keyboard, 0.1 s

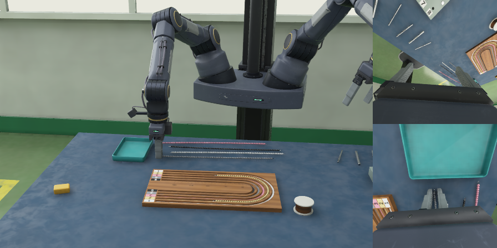R -98 662 1380, 0 100 0, 7 0 100, 13. L 523 449 1306, -33 93 17, -77 -16 -61, 110. Camera 1494, 0 37 93, 100 1 0

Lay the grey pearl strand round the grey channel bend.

R> x13
